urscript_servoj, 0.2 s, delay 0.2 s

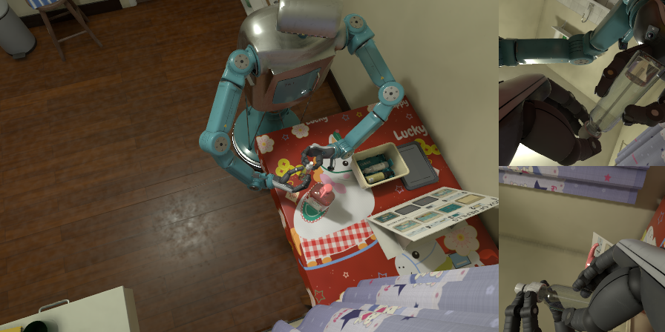R joints 77 43 -121 80 -114 -73 -58, 519 -135 893, -14 81 58, 97 23 -8, 25, tips 14 26 124, 20 66 125, 4 66 125. L joints 92 12 -126 81 -111 -67 93, 513 -119 948, 60 -67 45, 78 60 -14, 17, tips 15 -30 125, 21 -63 125, 4 -60 124. Torso joints 209. Base. Camera 834 -537 2061, -34 17 -93, 39 92 3
servoj([1.3515, 0.7431, -2.1045, 1.4003, -1.9963, -1.2800, -1.0047]) # right
rq_move(189) # right
set_thumb([0.014, 0.026, 0.124]) # right
set_index([0.020, 0.066, 0.125]) # right
set_middle([0.004, 0.066, 0.125]) # right
servoj([1.6094, 0.2105, -2.1940, 1.4139, -1.9334, -1.1612, 1.6273]) # left
rq_move(211) # left
set_thumb([0.015, -0.030, 0.125]) # left
set_index([0.021, -0.063, 0.125]) # left
set_middle([0.004, -0.060, 0.124]) # left
set_torso([0.209])
set_base([0.000, 0.000, 0.0000])

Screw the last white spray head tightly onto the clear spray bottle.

servoj([1.3990, 0.6259, -2.1765, 1.1413, -2.1722, -1.4437, -0.6613]) # right
rq_move(229) # right
set_thumb([0.018, 0.043, 0.120]) # right
set_index([0.020, 0.052, 0.121]) # right
set_middle([0.005, 0.062, 0.124]) # right
servoj([1.5634, 0.1411, -2.1549, 1.1136, -2.2297, -1.3421, 2.0103]) # left
rq_move(251) # left
set_thumb([0.016, -0.048, 0.119]) # left
set_index([0.021, -0.052, 0.121]) # left
set_middle([0.004, -0.054, 0.121]) # left
set_base([0.000, 0.000, 0.0001])
